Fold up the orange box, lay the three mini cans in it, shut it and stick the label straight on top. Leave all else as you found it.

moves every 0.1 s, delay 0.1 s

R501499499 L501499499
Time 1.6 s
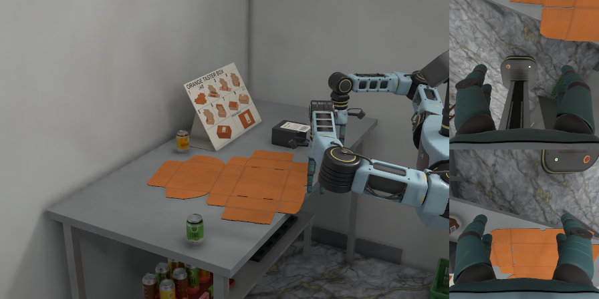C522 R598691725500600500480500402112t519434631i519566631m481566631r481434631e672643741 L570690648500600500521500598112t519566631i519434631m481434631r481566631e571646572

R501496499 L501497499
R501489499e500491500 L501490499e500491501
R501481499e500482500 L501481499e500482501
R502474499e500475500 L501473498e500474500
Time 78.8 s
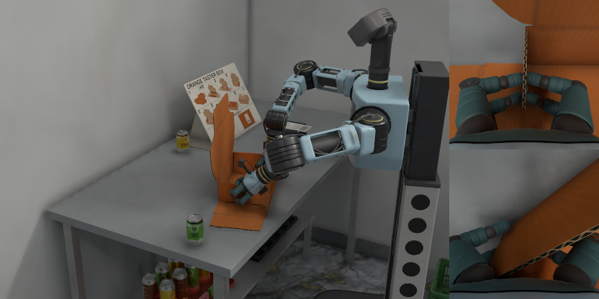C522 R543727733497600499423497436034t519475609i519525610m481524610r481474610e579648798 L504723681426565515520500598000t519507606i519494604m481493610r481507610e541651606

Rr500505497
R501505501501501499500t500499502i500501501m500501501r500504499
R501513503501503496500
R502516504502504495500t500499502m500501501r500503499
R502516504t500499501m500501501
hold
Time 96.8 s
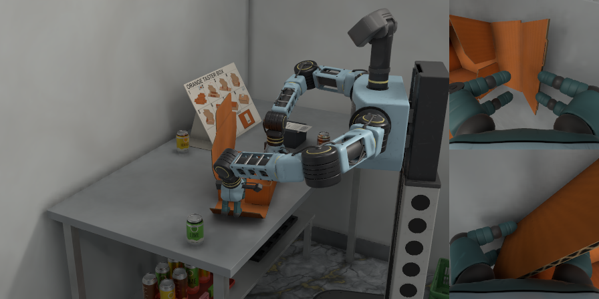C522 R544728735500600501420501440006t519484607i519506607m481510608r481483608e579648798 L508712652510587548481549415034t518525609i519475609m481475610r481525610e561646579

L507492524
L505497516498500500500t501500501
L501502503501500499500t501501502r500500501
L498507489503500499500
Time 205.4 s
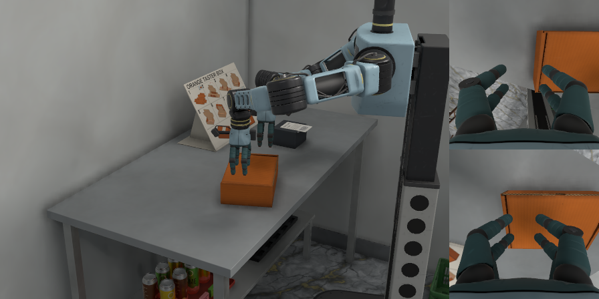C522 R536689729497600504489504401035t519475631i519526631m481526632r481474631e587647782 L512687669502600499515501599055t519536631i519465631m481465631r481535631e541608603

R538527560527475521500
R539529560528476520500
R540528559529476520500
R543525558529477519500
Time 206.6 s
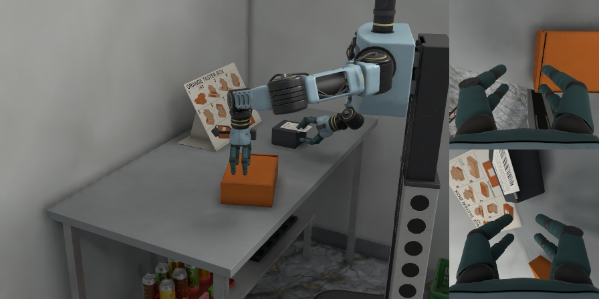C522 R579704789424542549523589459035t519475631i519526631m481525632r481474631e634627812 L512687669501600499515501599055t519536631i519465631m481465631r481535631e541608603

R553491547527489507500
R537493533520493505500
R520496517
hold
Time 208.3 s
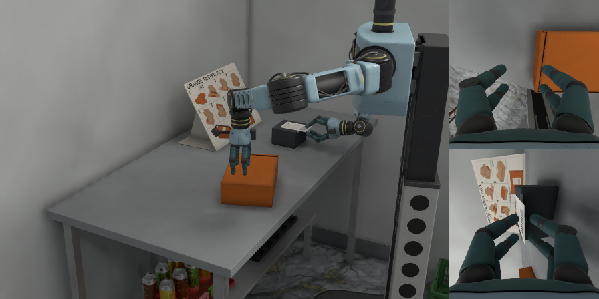C522 R586709808415521548518598490014t519486631i519516631m481514632r481483631e636627812 L512687669501600499515501599055t519536631i519465631m481465631r481535631e541608603

R493499504t500506500i500495500m500494500r500505500
Rt500506500i500495500m500494500r500505500
Rt500506500i500495500m500494500r500505500
Ri500495500r500505500
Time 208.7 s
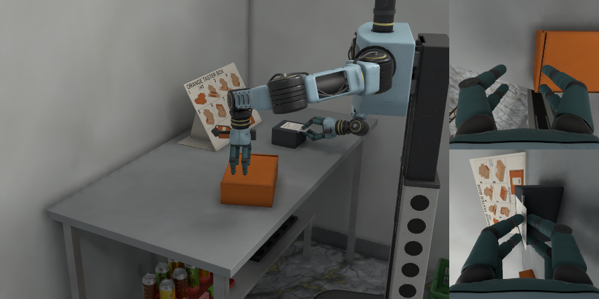C522 R583709810415521549518598490002t519493632i519511631m481508632r481489631e635627812 L512687669501600499515501599055t519536631i519465631m481465631r481535631e541608603

Rt500500499i500495500r500505500
Rt500503498i500499499m500496498r500502499
Rt500508496i500492496m500489495r500508496
Rt500513494i500486492m500483490r500515492
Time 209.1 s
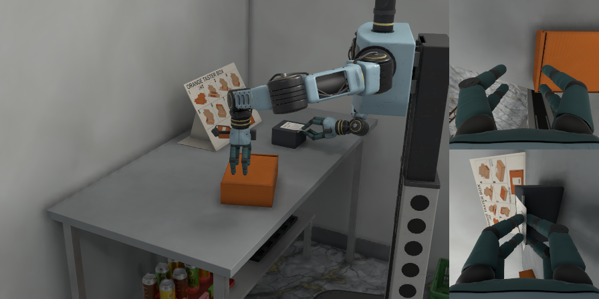C522 R583709810415521549518598490000t519493631i519508631m481506632r481491632e635627812 L512687669501600499515501599055t519536631i519465631m481465631r481535631e541608603

Rt500515493i500482491m500480489r500519490
hold
R504499498r500517491
R509498494m500480489
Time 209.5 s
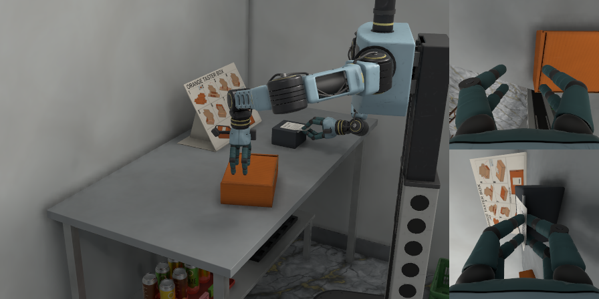C522 R583708810415521549518598490000t519495631i519506630m481505631r481493631e635627812 L512687669501600499515501599055t519536631i519465631m481465631r481535631e541608603

R516496490
R525494485
R530488482i500483491m500483491r500519490
R532480481
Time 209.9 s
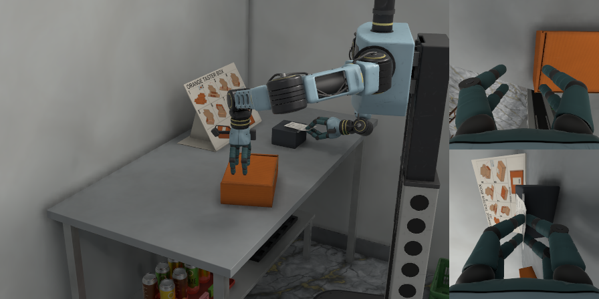C522 R588707807415521549518598489000t519496631i519507631m481503631r481492631e636626812 L512687669501600499515501599055t519536631i519465631m481465631r481535631e541608603

R528469483
R520455488
R512455493
R505468496
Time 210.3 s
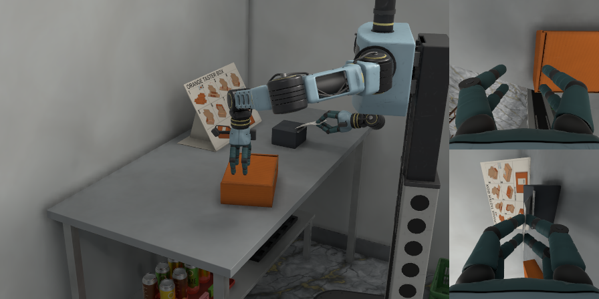C522 R597697802415522549519598489000t519496631i519507631m481504631r481493631e640621813 L512687669501600499515501599055t519536631i519465631m481465631r481535631e541608603

R502485498
hold
hold
hold
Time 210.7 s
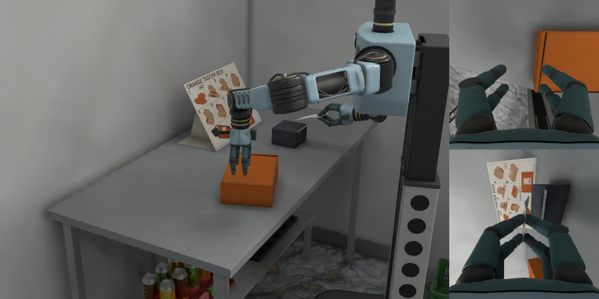C522 R597691802415521549518598489000t519496631i519507631m481504631r481493631e642614814 L512687669501600499515501599055t519536631i519465631m481465631r481535631e541608603

hold
hold
hold
R501499498
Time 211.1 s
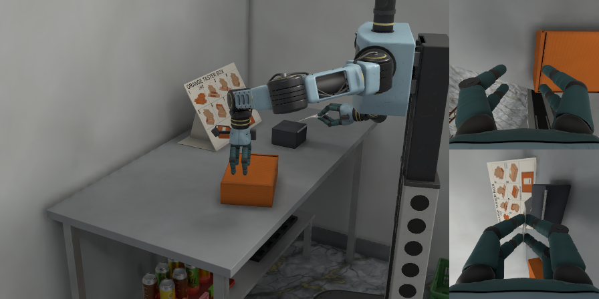C522 R597691802415521549518598489000t519496631i519507631m481504631r481493631e642614814 L512687669501600499515501599055t519536631i519465631m481465631r481535631e541608603

hold
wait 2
R481495482501499499500 L499497523499500496500t500495500i500505500m500505500r500495500
R462491466502497498500 L497495547498500491500
R445491453502495497500t499512494i500482490m500482490 L495494567498500488500t500495500i500505500m500505500r500495500
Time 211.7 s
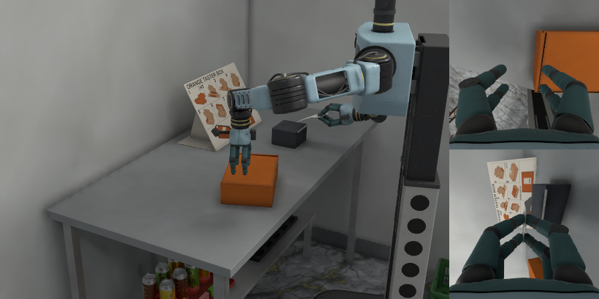C522 R596691801415521549518598490000t519496631i519507631m481504631r481493631e642615814 L512687670502600499515501599053t519535631i519465631m481465631r481534631e540608604

R439494450501494497500 L495493573498500487500t500495500i500505500m500505500r500495500
R439497447501493497500 L496493574499500487500t500495500i500505500m500505500r500495500
R441497444501492496500e470535492 L498492569499500487500t500496499i500506499m500506499r500494499
R444496440501491495500 L500494549500500491500t500486496i500520494m500520494r500480494
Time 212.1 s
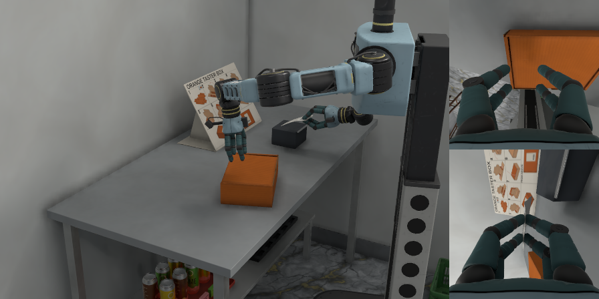C522 R577689785414523545522597493000t518496631i519507630m481504631r481493631e637623813 L510685693517598496515502599041t519528631i519471631m481472631r481528631e534611629

R446495438500491495500 L501497526500500495500t500494498i500508498m500508498r500492498
R450493435500491494500 Lt500502501i500497501m500497501r500503501
R453491432500490494500
R457490430500490493500 L501499498
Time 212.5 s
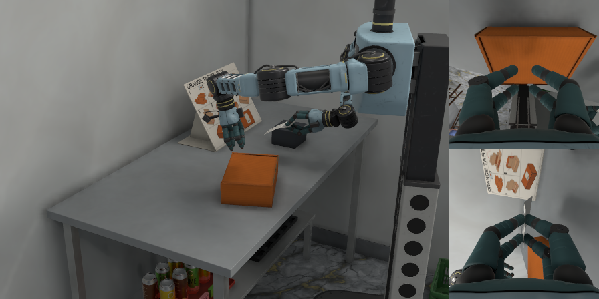C522 R559688765411528537528596496000t518496631i519507630m481504631r481493631e625635808 L509684706526597495515501599023t519521630i519481629m481482629r481518629e536613645

R459490430499490494500e456531469
R461490429499490493500e454529464
R462491428499490493500e453526460
R464493427499490493500e455523456
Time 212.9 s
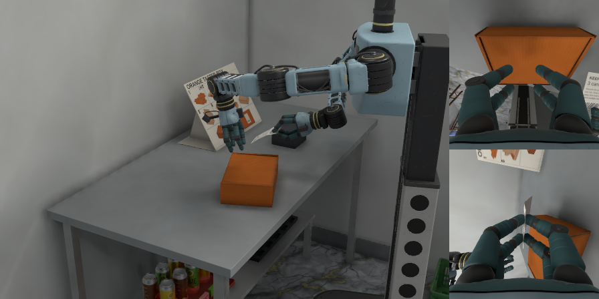C522 R545685742410535527536593499000t518496631i519507630m481504631r481493631e612646798 L509684706525597495515501599034t519525631i519475631m481475631r481525631e536613645

R465496428499490493500
R468498433499491493500
R473501443499492494500
R482509463499494495500
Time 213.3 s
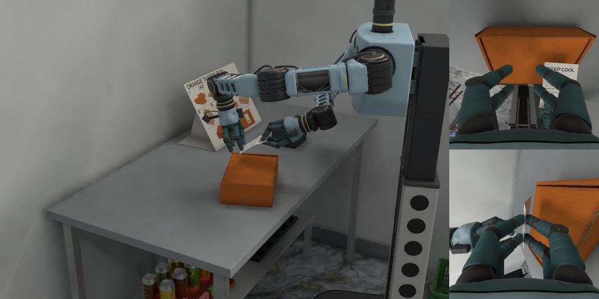C522 R533684718411542518543590502000t518496631i519507630m481504631r481493631e598654782 L509684706525597495515501599034t519525631i519475631m481475631r481525631e536613645

R491517482
R497516496499498498500
hold
R501503501500500499500
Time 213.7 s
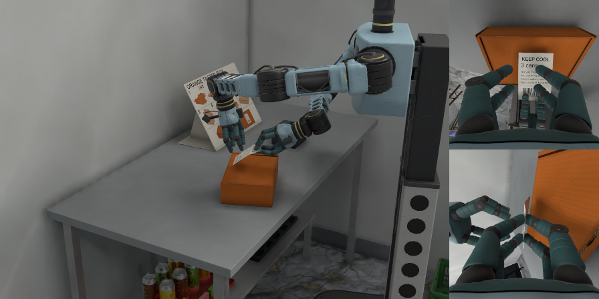C522 R529688708412546513547588504000t518496631i519507630m481504631r481493631e594656775 L509684706525597495515501599034t519525631i519475631m481475631r481525631e536613645

R501501500
hold
hold
hold
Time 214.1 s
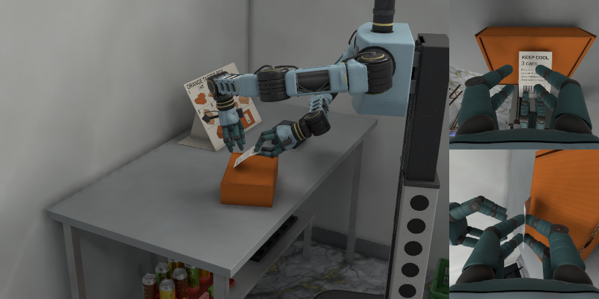C522 R529689709413547513548588504000t518496631i519507630m481504631r481493631e594656775 L509684706525597495515501599034t519525631i519475631m481475631r481525631e536613645

hold
Rt500512495r500519489 L502499499
hold
hold
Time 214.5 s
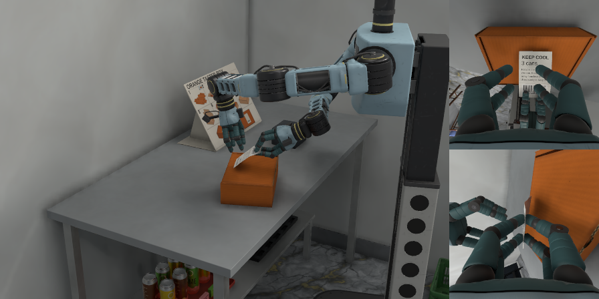C522 R529689709413547513548588504000t519496631i519507630m481504631r481493631e594656775 L510684706525597495515501599034t519525631i519475631m481475631r481525631e536613645

hold
R500505500499501500500 L503505502
R500511499 L504512505
R502515499498501500500 L506517507
R505516499 L506518508
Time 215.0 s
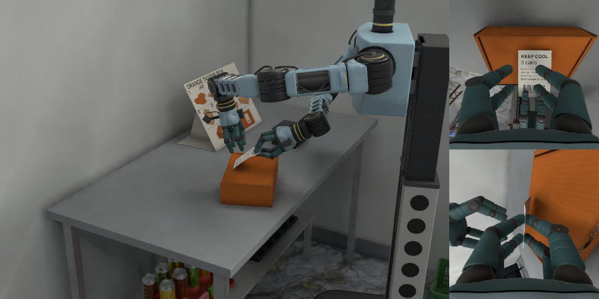C522 R528690709413547513548588503000t519496631i519507630m481504631r481493631e594656775 L510685706525597495515501599034t519525631i519475631m481475631r481525631e536614646

R507515499 L506518508
R508515498 L507518508
R508515498 L507518508
R507514498 L506518508
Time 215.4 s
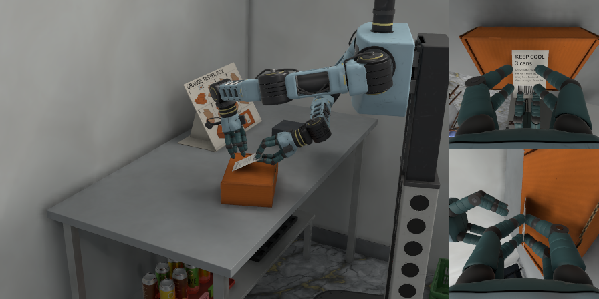C522 R530696708413547513548588502000t519496631i519507630m481504631r481493631e596657774 L512692709526597495515501599034t519525631i519475631m481475631r481525631e537617649

R505509499 L506521505
L505524502
L504522499
L502518499501500501500
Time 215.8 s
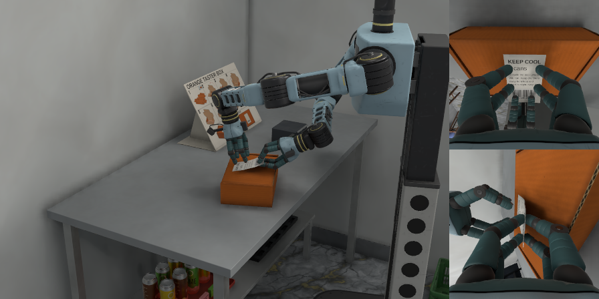C522 R532699708413547513548588502000t519496631i519507630m481504631r481493631e597658774 L513699711526597495515501599034t519525631i519475631m481475631r481525631e539621653

L502511499501500505500
R500500500 L503505499502500509500
R500500499 L504504498502500511500
R499500500 L504504498502500512500t500502500
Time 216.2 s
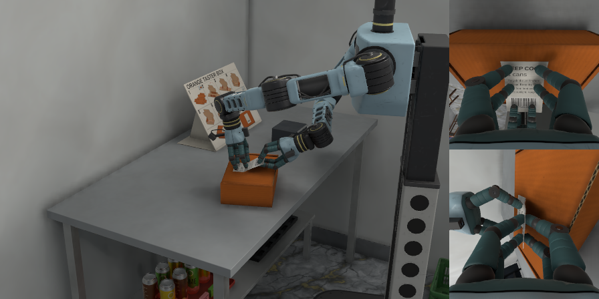C522 R532700708413547513548588502000t519496631i519507631m481504631r481493631e597658774 L514703711521598496515500599034t518524631i519474631m481475631r481525631e539623652

R498500500 L504504498502500511500
R498500500 L503504499501500511500
R498500500 L503505499501500510500
L503506499501500510500
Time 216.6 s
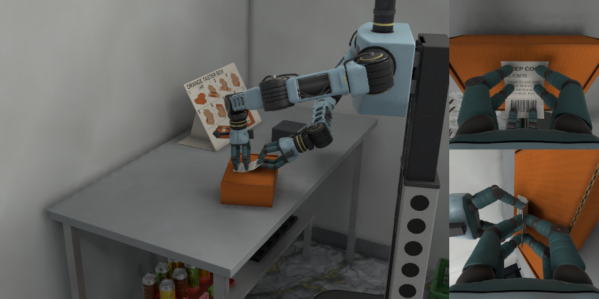C522 R531700708413548513548588502000t519496632i519507630m481504631r481493631e597658774 L514704711508600498515500599035t518526631i519475631m481475631r481525631e537621646

R499499500 L502506498501500507500r500502501
Rt501512493i499482490m499483490r499519489 L502506498
hold
Lm500499501
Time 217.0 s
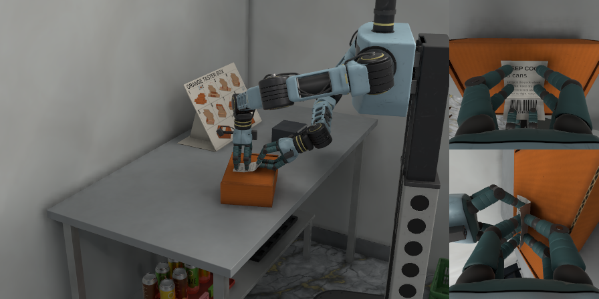C522 R531700708413548513548587502000t519495632i519507630m481504631r481492631e597658773 L515704711500600500515500599036t518526631i519474631m481475630r481525630e537619644

hold
Lr500503502
R500500500500500500500
hold
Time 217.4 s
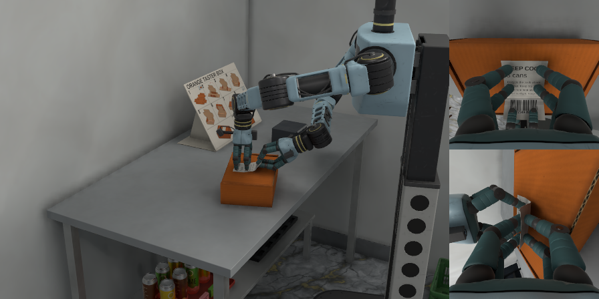C522 R531700708413548513548587502000t519495631i519507630m481504631r481492631e597658773 L515704711500600500515500599036t518526631i519474631m481475630r481525630e537619644

hold
hold
Lm500499501r500504502
Rt500509496i500487494m499488495r500514493 Lm500499502
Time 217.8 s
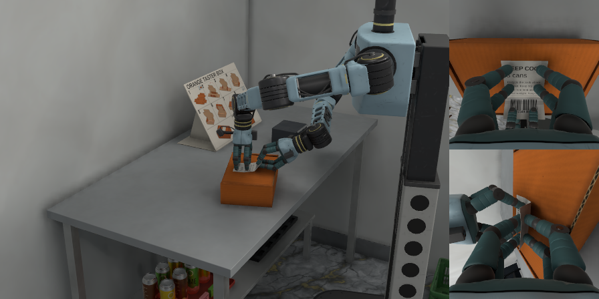C522 R531701708413548513549587502000t519495631i519507630m481504631r481492631e597658773 L515704711500600500515500599036t518526631i519474631m481475631r481525631e537619644

Rt500503499i500496499m500496499r500504499
Rt500498500i500502500m500502500r500498500 Lr500504502
Rt500496500i500504500m500504500r500496500 Lm500498501
Rt500493499i500505499m500505499r500495499 L501505499500500502500
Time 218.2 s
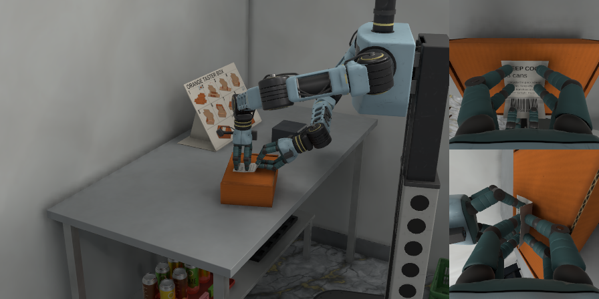C522 R530701708413548513549587502000t519494632i519509631m481506632r481491632e597658773 L515704711500600500515500599036t518526631i519474631m481475631r481525631e537619644

Rt500489500i500509499m500510499r500490499 Lt500499500m500497501
Ri500509499m500510499 Lr500504501
Ri500507499m500506500r500497500
R501500500i500505499
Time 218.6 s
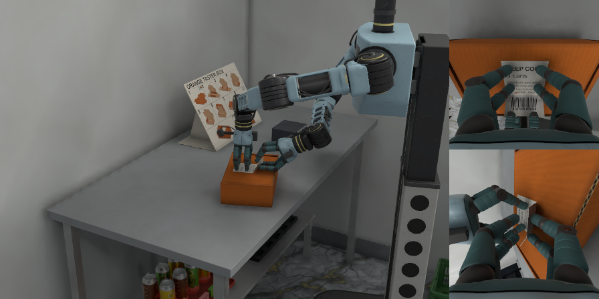C522 R530700708413548513548587502018t519484631i519519631m481515631r481482631e597658773 L515704711499600500515500599035t518526631i519474631m481475632r481525632e537619644

Lt500500501
R502500500i500502500 Lm500496500r500505501
R505498500i500500501
R508496499501500501500
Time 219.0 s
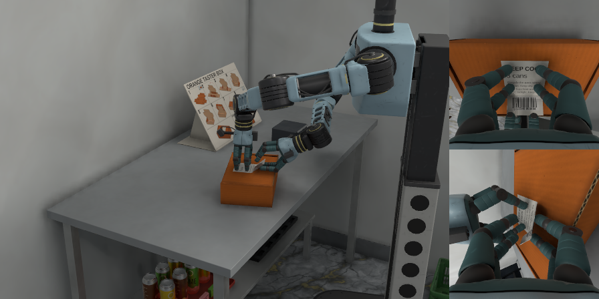C522 R531700708413548513549587502025t519482632i519523630m481517631r481482631e597658773 L515704711499600500515500599035t518525631i519474631m481475632r481525632e537619644

R511495499i500498500 Lt501501500
R514496498i500496500
R517496497m500496499 Lr500504500
R519497496i500495499 Lm500499500
